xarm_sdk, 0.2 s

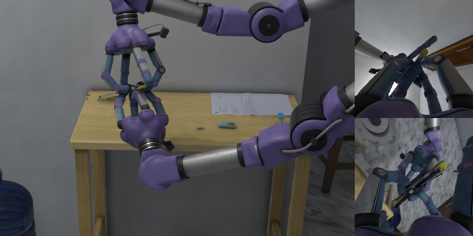R 726 -44 259, -17 40 -90, 92 39 0, 37, tips 0 -28 162, 145 0 158, 0 28 163, -145 0 158. L 733 -64 252, 33 -81 49, 18 -45 -87, 0, tips 0 25 179, 15 0 180, -1 15 155, -17 1 181. Camera 514 1433 853, 6 -91 -41, -100 -8 2
right.set_servo_cartesian([725.8, -44.1, 259.2, 179.9, -25.5, 113.3])
right.set_gripper_position(159)
right.move_thumb(0.0, -28.2, 162.5)
right.move_index(145.3, 0.0, 158.3)
right.move_middle(0.1, 28.0, 163.1)
right.move_ring(-145.4, 0.0, 158.0)
left.set_servo_cartesian([732.7, -64.4, 252.4, -60.9, -0.1, -158.1])
left.set_gripper_position(0)
left.move_thumb(0.0, 24.6, 179.5)
left.move_index(14.7, 0.3, 180.2)
left.move_middle(-0.7, 15.1, 154.9)
left.move_ring(-17.2, 0.5, 180.9)

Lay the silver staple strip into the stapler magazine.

right.set_servo_cartesian([726.8, -46.8, 266.0, 179.9, -25.5, 113.3])
right.move_thumb(0.0, -28.8, 162.0)
right.move_index(145.2, 0.0, 158.4)
right.move_middle(0.1, 28.1, 163.0)
right.move_ring(-145.6, 0.0, 157.8)
left.set_servo_cartesian([732.7, -64.5, 252.5, -60.9, -0.1, -158.1])
left.move_thumb(0.0, 24.5, 179.5)
left.move_index(8.8, 0.9, 177.3)
left.move_middle(-1.3, 14.7, 155.4)
left.move_ring(-11.3, 0.2, 178.0)
